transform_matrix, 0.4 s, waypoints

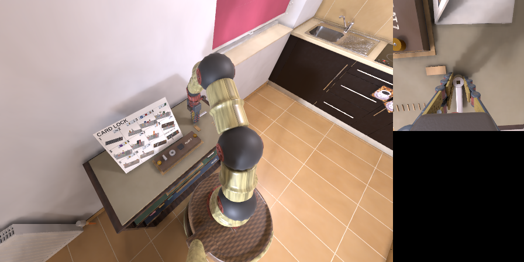R 617 -152 45, 0 -1 -100, 98 18 0, 26. Base. Camera 41 155 905, 47 -26 -84, -49 -87 0
matrix: -0.184 0.983 -0.003 0.617 0.983 0.184 -0.007 -0.152 -0.006 -0.004 -1.000 0.045; gripper: 0.026
base: 0.000 0.000 0.000

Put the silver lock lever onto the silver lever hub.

matrix: 0.074 0.997 -0.007 0.592 0.997 -0.074 -0.003 -0.117 -0.004 -0.007 -1.000 0.083; gripper: 0.017
